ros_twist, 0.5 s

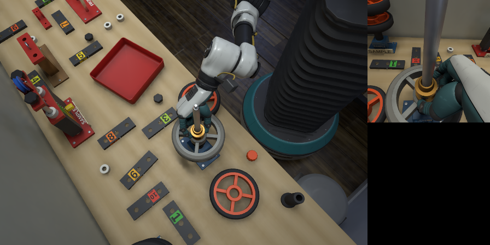R 528 -421 951, 43 29 -86, 56 -83 0, 18, tips 15 23 124, 15 69 125, 7 44 66, -10 41 59, -21 40 53. Base. Camera 748 -343 1626, -33 -17 -93, -28 96 -8

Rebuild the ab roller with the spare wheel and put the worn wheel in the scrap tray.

twist: {linear: {x: 0.000, y: 0.000, z: 0.034}, angular: {x: 0.00, y: 0.00, z: 0.00}}
gripper: {position: 0.004}
thumb: {thumb_x: 0.000, thumb_y: -0.013, thumb_z: 0.004}
index: {index_x: -0.002, index_y: 0.014, index_z: 0.005}
middle: {middle_x: 0.000, middle_y: 0.002, middle_z: -0.003}
ring: {ring_x: 0.000, ring_y: 0.002, ring_z: -0.004}
little: {little_x: -0.001, little_y: 0.002, little_z: -0.002}
cmd_vel: {linear: {x: 0.000, y: 0.000}, angular: {z: 0.000}}
